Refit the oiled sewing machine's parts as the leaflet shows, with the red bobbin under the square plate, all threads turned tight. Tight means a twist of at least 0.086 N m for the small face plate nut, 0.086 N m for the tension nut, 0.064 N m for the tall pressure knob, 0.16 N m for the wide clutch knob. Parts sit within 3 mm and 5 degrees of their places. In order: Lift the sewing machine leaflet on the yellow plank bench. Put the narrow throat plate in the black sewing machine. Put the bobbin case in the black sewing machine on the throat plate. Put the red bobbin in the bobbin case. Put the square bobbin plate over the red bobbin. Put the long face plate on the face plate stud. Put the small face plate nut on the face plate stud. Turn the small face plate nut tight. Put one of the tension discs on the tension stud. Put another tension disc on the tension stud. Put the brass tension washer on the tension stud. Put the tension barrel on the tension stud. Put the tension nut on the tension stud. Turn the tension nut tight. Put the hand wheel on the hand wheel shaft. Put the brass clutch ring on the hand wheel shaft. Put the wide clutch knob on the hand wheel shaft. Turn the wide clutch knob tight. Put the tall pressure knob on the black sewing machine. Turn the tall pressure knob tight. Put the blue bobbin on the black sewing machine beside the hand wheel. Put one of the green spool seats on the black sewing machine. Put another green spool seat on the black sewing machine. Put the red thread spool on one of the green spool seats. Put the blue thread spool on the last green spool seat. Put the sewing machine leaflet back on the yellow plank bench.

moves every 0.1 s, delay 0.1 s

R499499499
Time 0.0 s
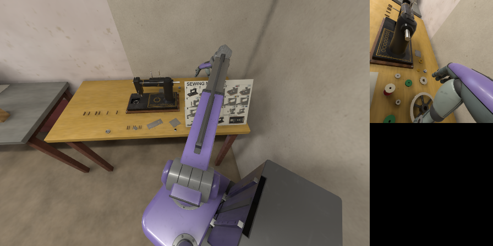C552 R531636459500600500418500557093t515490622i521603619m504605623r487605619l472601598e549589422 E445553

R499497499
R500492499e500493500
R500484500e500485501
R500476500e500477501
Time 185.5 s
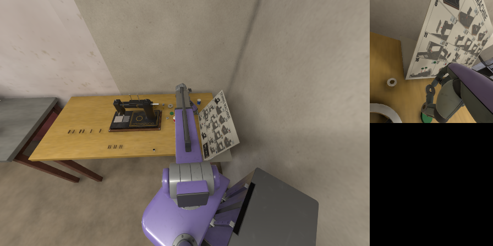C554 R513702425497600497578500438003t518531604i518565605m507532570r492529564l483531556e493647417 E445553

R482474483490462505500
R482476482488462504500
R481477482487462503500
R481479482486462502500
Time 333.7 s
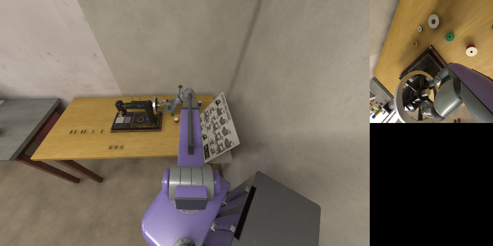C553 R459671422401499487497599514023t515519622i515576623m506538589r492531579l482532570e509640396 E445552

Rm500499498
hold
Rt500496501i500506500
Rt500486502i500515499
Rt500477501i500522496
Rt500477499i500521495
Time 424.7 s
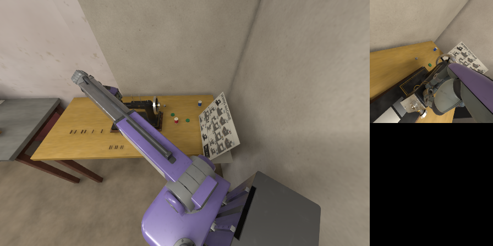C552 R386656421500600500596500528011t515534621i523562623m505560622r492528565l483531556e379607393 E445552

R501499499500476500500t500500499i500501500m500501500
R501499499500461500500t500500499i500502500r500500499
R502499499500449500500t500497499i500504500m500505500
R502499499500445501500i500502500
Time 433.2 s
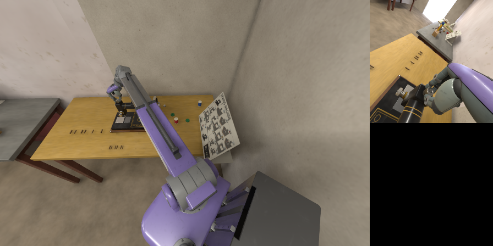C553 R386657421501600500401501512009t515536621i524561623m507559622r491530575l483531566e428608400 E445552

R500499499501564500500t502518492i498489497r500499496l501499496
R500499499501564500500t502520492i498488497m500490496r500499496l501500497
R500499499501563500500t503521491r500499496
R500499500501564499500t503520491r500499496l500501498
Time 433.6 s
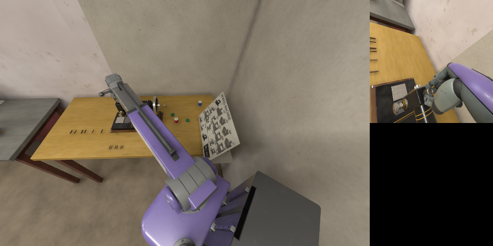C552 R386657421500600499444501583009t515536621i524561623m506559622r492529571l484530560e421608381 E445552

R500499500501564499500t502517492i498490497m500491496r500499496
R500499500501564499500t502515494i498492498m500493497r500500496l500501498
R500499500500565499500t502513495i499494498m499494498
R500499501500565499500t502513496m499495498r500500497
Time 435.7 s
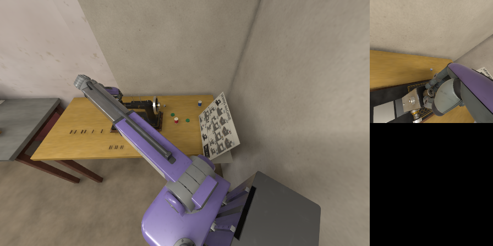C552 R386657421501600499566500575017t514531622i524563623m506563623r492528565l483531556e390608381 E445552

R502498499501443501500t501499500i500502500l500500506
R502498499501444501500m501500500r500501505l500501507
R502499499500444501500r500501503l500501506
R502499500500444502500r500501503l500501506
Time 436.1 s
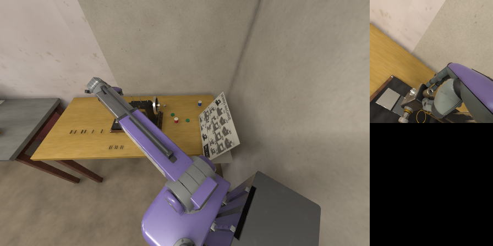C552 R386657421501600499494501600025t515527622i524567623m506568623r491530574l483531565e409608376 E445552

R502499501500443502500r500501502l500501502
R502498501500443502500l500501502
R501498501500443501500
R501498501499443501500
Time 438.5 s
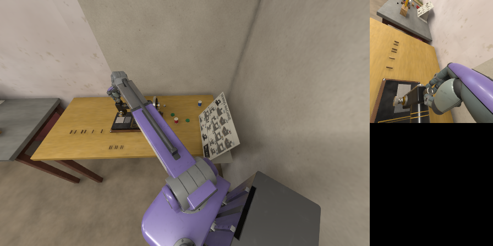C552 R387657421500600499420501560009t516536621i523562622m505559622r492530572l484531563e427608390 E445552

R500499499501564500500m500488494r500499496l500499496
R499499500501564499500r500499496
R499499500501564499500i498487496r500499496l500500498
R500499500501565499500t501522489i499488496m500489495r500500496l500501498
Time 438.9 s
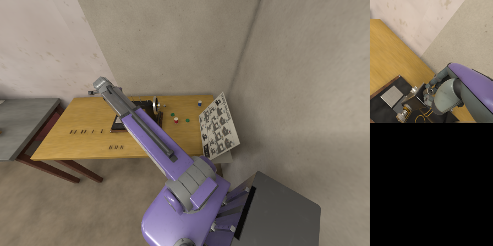C552 R386657421499600499494501600009t516536621i523562622m505558622r492528568l483530559e413608377 E445552

R500499501500565499500t501521490i499489497m500490496
R500499501500565499500r500500497
R500498501500563499500t501520491i498490497r500500497
R501498501500553498500i498491497
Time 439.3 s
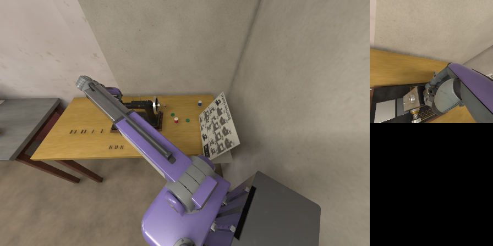C552 R386657421499600500572501569009t515536621i524560622m505558622r492528565l483531556e391608381 E445552

R501499501499541498500
R501499501499523499500t501519492i498492498m501491496
hold
R502498500499502500500t501518492
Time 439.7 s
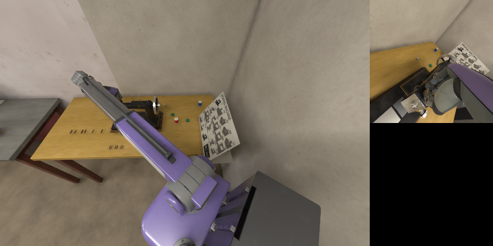C552 R386657421500600501596500528009t514536621i524561622m506559623r492528564l483531556e380608392 E445552

hold
Rt501514494i499493498m500493496
Rt500507497i499497499m500496498r500500499
R502499501500499500500t500501500i499500500m500499500r500500501
R501499500500496500500t500499500i500501500m500501500r499500500
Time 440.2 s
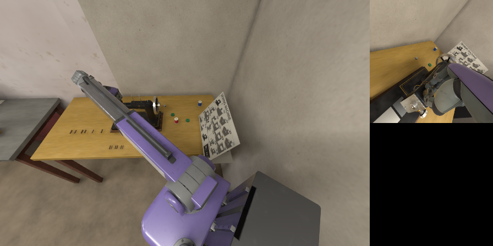C552 R386657421500600500596500528011t514535621i524561622m506559622r492528564l483531556e379608393 E445552

R501499500500489500500r500500499
R501499500500477500500i500501500m500501500r500500499
R502499500500461501500t500500499i500502500m500501500
R502499499500449501500t500496500i500505500m500505500r500500501
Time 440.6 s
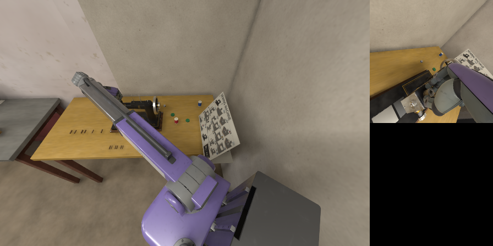C552 R386657421500600500588500547014t515533621i524563622m506561623r492528564l483531556e381608390 E445552

R502499498500444500500t500494500i500505500m500507500r500501506l500500502
R501499499501444500500t500494501l499501507
R501499499501444501500t500498501i500501501m500502500r499502509l499500507
R502498499500444501500r499502508l500500510
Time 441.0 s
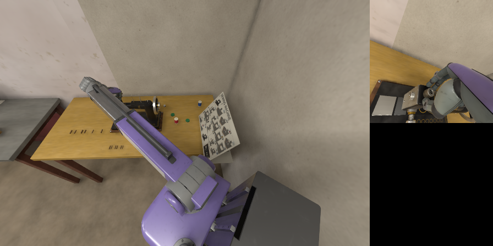C552 R386657421501600499532500595026t515527622i524568623m506568623r492529570l482532561e396608378 E445552

R503498499500443501500l500501508
R502498500500444502500r500501503
R502499500500444502500
R502499501500444502500
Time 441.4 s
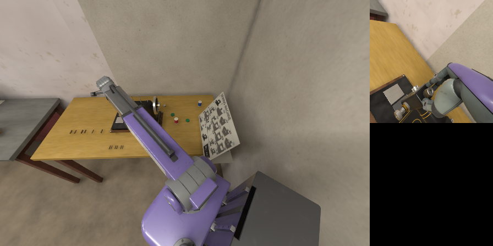C552 R386657421501600499457501591025t515527622i524568623m506568623r491531578l482532569e416608378 E445552

R502499501500444502500l500500501
R501498501500444502500
R501498500499443501500
R501498501499448501500
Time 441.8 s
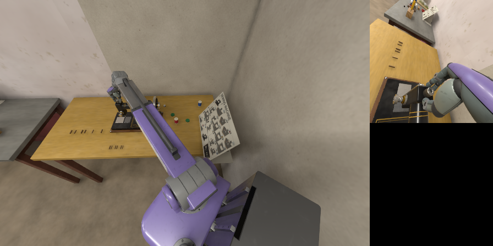C552 R387657421501600501407500536025t515527622i524568623m506568623r492531578l482532570e427608391 E445552

R500498501499457501500
R500498500499469501500
hold
R501499499499495500500
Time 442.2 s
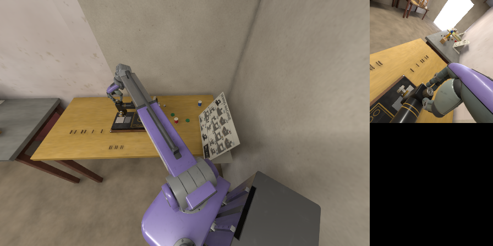C553 R386657421500600501401500484025t515527622i524568623m506568623r492531578l482532570e427608406 E445552

hold
hold
Rt500502500i500495499m500499500
R501499500499501500500t500505500i500492499m500495500
Rt500505500
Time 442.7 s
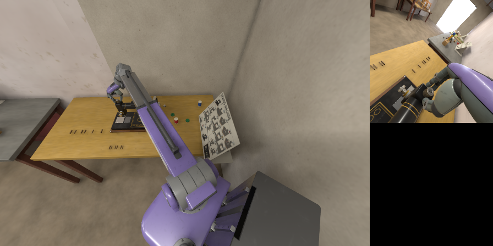C553 R386657421500600500402500483024t515528622i524566623m506567623r492531578l482532570e427608408 E445552

R501499499500502500500t500505500m500495500
Rt500505500i500502500m500495500
R501499499500504500500t501508497i499496499m500497498r500500499l501500500
R501499500500511500500t502516493i498490497m500493496r500499496l501499497
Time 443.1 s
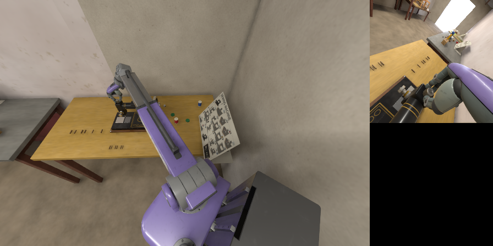C553 R386657421500600500401500485014t514533622i524562623m506562623r492531578l482532570e427608408 E445552

R501499499500521500500l502499496
R501499499500538500500t503518492i499490497m499492496r500499496l502499496
R501499499500553500500t504520491i498489497m499491496r500499496l502499496
R501498498501561500500t504524488i498487496m499489495r500499496l501499496
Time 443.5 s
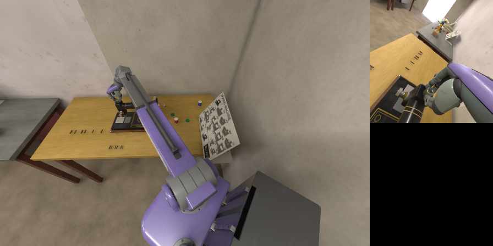C553 R387657421501600499401501513010t514535621i524561622m506560621r492530575l483531566e428608400 E445552

R500498498501564500500t505527486i497484495m500489495r500499496l501499496
R499498498501565500500t505528485i497481494m500489495r500499496l501500497
R499498499501564500500t506527486i496482494m500490495r500499496l500500497
R499499500501563499500t508525487i496485495m500490495r500499496
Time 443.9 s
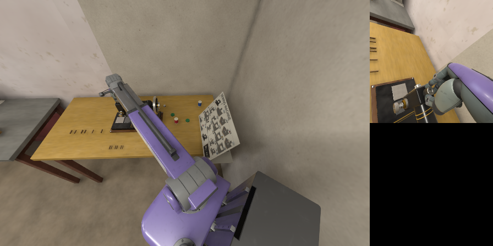C552 R387657421500600498444501583007t512537620i525560622m505559621r492529570l484530561e421608381 E445552

R500499501501564499500t508520491i496490497m500492497r500499496l500500498
R500498501501565498500t510515494i497493498m500494498r500500496l500501499
R501498501501564498500t511512495i498495498m500495498l500501499
R502499501500565499500t512510497i498497499m500495498r500500497
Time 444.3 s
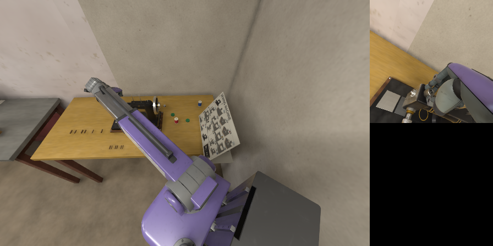C552 R386657421499600499526501597008t509537620i524558622m506561622r492528566l483530558e402608376 E445552

R501499501500564500500t513508497r500500497
R500498501499554499500t514515494i498491498m500496498r500501498
R499499501499540499500t514520491i498488496m500494497
R500499501499523499500t511523489i498486496m500492496
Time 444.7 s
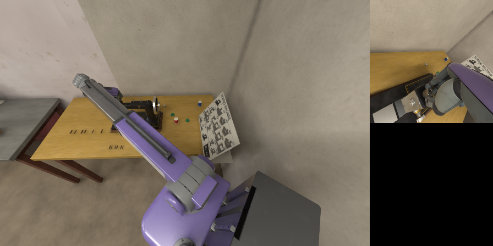C552 R386657421499600501588500547009t512535621i523560622m506559621r492528564l483531557e383608388 E445552

Rt512522490m500493497
Rt513522490
Rt514520491i497488496m499494498
Rt514517493i497490497m500496499l501500500
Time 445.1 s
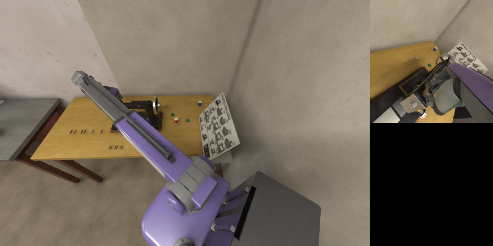C552 R386657421501600500596499528007t510537620i525560622m506558621r492529564l483531557e379608392 E445552

R501499502t508508497i498495498m500498499
Rt499500500i500499500m501500500r500500501l499500500
R501499502500496501500t500499500i500499500m500500499r500500501l500500501
R501499501500489501500i501500500m500501500r500500499
R501500501500475501500t502500500i500501500r500500499l501500500
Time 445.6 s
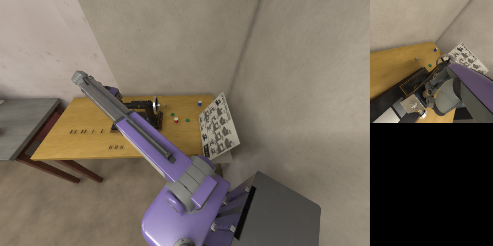C552 R386657421500600501595500531010t508535621i525560622m506559621r493529565l483531557e379608392 E445552

R501500501499457500500t502499500i500501500m500502500
R501499500500444500500t502495500i499505501m500506500r500500501l500500501
R501499499500439500500t504493500i499507500m501509500r499500505l500500502
R502499499500438501500t505494500m500508501r499501510l500500508
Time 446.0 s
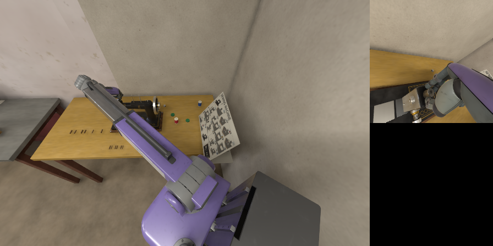C552 R386657421500600500562500578017t511531621i524564623m506563621r493529565l483531557e388608382 E445552

R502499499500438501500t503497501i500503500m500504502l500500508
R502498499501444501500t502500501m500500501r499502507l500501509
R502498499501454501500m500498501l499502507
R501499500501469501500i500500499r500501503l500501503
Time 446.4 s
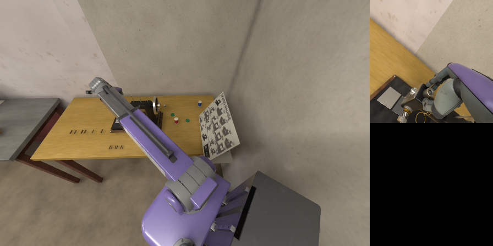C552 R386657421501600500488501599026t514527622i524568624m506569623r491531576l483531567e408608376 E445552

R501499500m500499500l500501502
R501499499500495501500l500501502
hold
R501499500500500501500
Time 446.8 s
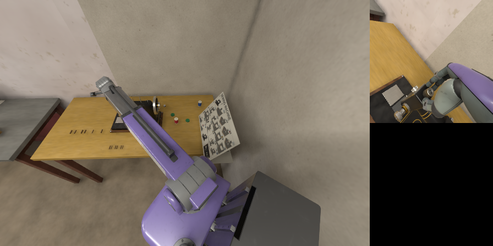C552 R386657421501600500468500595025t515527622i524568623m506567623r492531578l482532570e415608377 E445552

Rt500501500i500501500m500498500
Rt500505500i500497500m500495500
R501499500500501500500i500493500
Rt500504500i500492500m500495500
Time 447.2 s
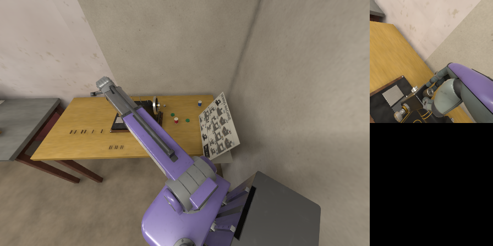C552 R386657421500600500469500595020t515530622i524566623m506564623r492531578l482533570e416608377 E445552

R501499500500501500500t500504500i500497500m500496500
R501499500500502500500t500504500i500497499
R501499499500505500500t501512495i499495499m500494497r500500498l501499499
R501499499500511500500t503523489i498490497m499489494r500499496l501499496
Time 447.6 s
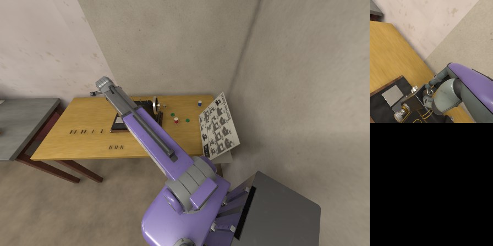C552 R386657421500600500471500596013t515533622i524561622m506561623r492531578l482533570e415608377 E445552

R501499500500520500500t503525488i497489497m499488494l502499496
R500499500500535500500t503520491m499490495r500499496l502499496
R500499500500548500500t504521491i498489497m500490496r500499496l501499496
R501499500500556500500t506518492i498491497m500490496r500499496l501499496
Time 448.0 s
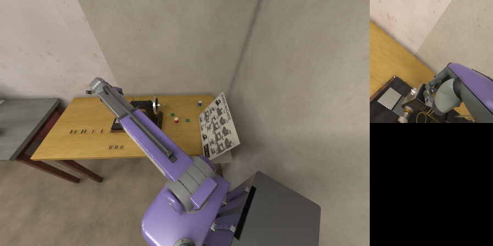C552 R386657421500600500505500600009t512536621i523559622m505560622r492530574l484531565e409608376 E445552

R502499500500558500500t508516494i498493498m500490496r500499496l501499496
R502499500500558500500t511514495i498496499m500491497r500499496l501500496
R500498500499557499500t512512496m500494498r500499496
R500498500499549499500t514509497i499497499m500497498r500499496
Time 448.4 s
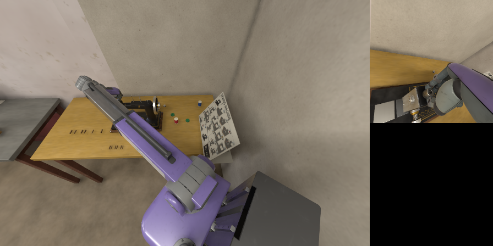C552 R386657421499600501574500567007t507536620i524559622m506558622r492529570l484530560e390608381 E445552

R499499501499538500500t513507498i499497499m499498499r500499496l500500498
R499499502500522500500t510506498i499497499r500500496l500501499
R500499502t510508497i499494498
Rt511514495i498491498m500495498
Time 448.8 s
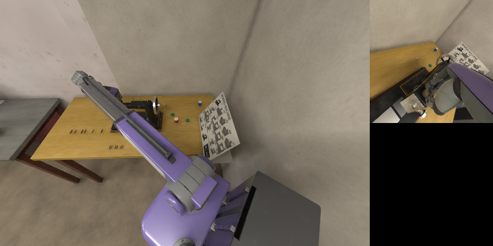C552 R386656421500600501596499528009t511535621i524561622m506559622r492528566l484531557e380608392 E445552

Rt511520492i498488497m500491496r500501498
Rt511522490i498487496
Rt506511496i499494498m500496498r500500499
R501500502499500501500t500499500i500501500m500501500r500499500l500499500
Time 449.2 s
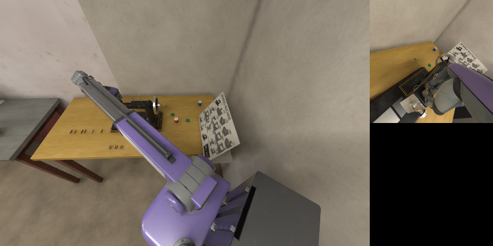C552 R386656421501600501596499528008t512535621i524560622m506558622r492529565l484531557e379608393 E445552

Rl500499500
Rt501499500i500501500m500501500l500500501
Rt501499500i500501500m500501500l500501500
Ri500502500m500502500
Rt501495500i500505500m500506500r500500501l500500501
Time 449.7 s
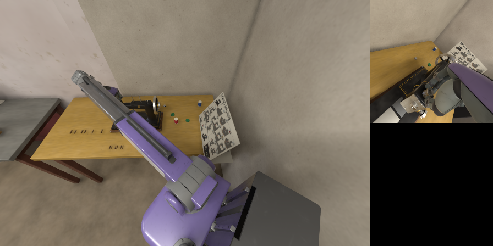C552 R386657421500600500596500527013t511533621i524562622m506560622r492528566l483531557e379608393 E445552

Rt503494500i500505500m500509500r500500503l500500503
Rm500508500r499502507l500500505
R501494499t502498501i499502501m500503501r499502506l499501509
R501483499t501497501i499503501m501502501r499502507
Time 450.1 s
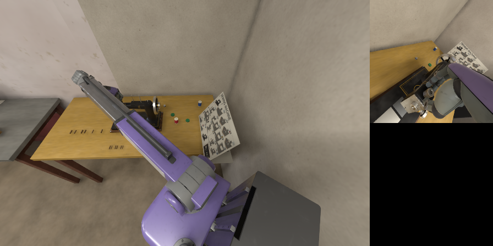C552 R386657421500600500596500527025t514527621i524567622m506568622r492528569l483531559e379608393 E445552

R506475502500496501500i500503500r500501503
R516474509498489502500r500501503l500501502
R529484518496479504500r500501503l500501502
R541496526495469506500l500500504
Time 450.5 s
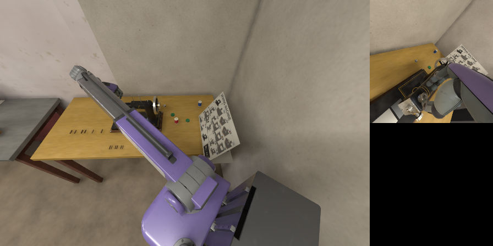C552 R388649422499600499594501533030t515525622i524570623m507570623r492530576l482532567e383601393 E445552

R548509530496463508500
R550518531497461509500
R549524530498461509500
R549527530500461510500
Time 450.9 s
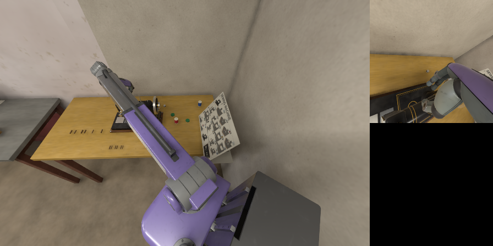C552 R405651433492599490569513571031t515525622i524571623m507570623r491531578l482532570e409601396 E445552

R550529529502461511500
R552531529502461512500
R553534529502461513500
R554536531502462513500
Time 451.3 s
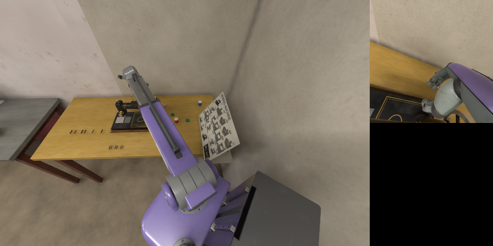C553 R424663444485598484521519596031t515525622i524571623m507570623r491531578l482532570e441610403 E445552

R553537532503463512500
R550539532507462511500
R544542531511462507500
R534547528516464500500
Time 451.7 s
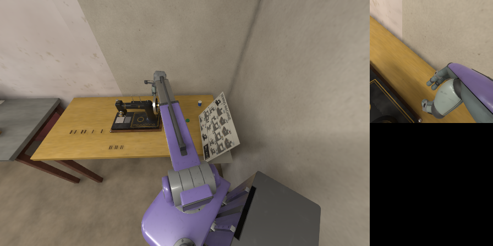C553 R444677456480596478467515593031t515525622i524571623m507570623r491531578l482532570e472625418 E445552

R524552524518467493500
R514555517518472489500
R507550511514479489500
R503540505508488493500
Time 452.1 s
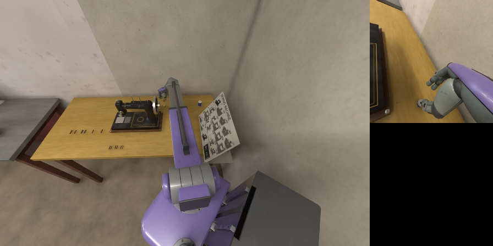C553 R455697466493600493429500571031t515525622i524571623m507570623r491531578l482532570e484643428 E445552

R501525501
R501511499501499499500
R500502499
R500499499
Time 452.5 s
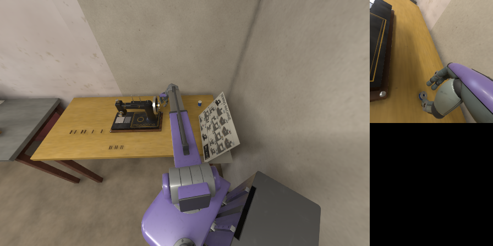C553 R456709468500600500422500563031t515525622i524571623m507570623r491531578l482532570e483653429 E445552

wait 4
R499499499
hold
hold
hold
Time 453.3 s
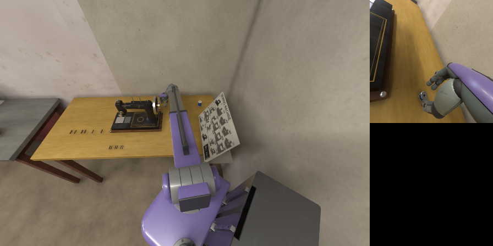C553 R455709468500600500422500563031t515525622i524571623m507570623r491531578l482532570e483653429 E445552

R501505499
R501511499501500501500
R501514499
R501511499
